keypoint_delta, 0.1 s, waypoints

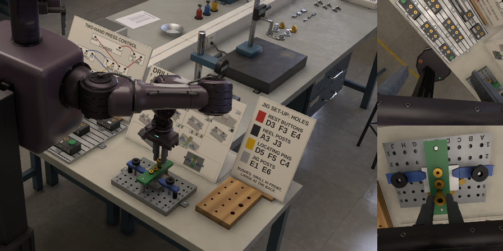R 0 1158 1478, 0 100 0, -80 0 60, 21. L -411 821 1695, 0 100 0, 99 0 14, 110. Base. Camera 1274, 5 57 82, 100 -8 0

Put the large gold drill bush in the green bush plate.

R500504499492499507508499495 L501500501499500498499499498 B500500500
